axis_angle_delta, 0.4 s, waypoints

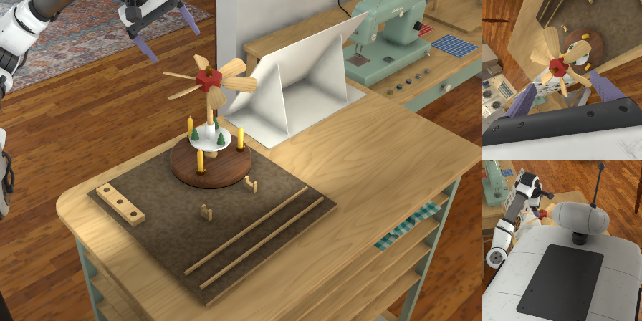R 615 310 368, 50 2 -86, -86 -12 -50, 99. Base. Camera 594 -786 947, 12 76 -64, 99 -14 2

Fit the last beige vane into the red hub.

position: -0.1 0.8 -0.3; rotation: 0.14 0.99 0.00 0.5
base: 0.0 0.0 0.0
